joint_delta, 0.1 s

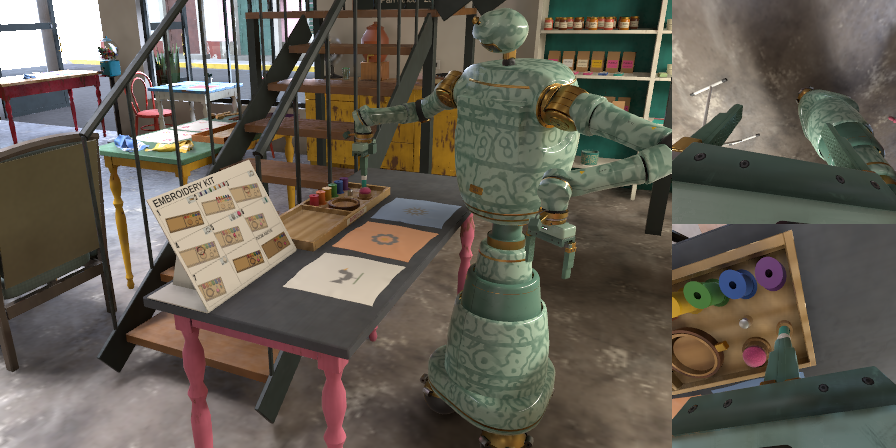R joints -38 60 39 121 105 -114 105, 261 -497 930, 0 -1 -100, -84 -55 1, 0. L joints -43 76 20 132 89 -89 64, 258 402 891, 0 0 -100, 0 -100 0, 110. Torso joints 370. Base. Camera 1386 1355 1520, -45 -83 -35, -88 48 -2

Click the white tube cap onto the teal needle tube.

R499499501501500500500501 L500500499500500500500500 B500500500
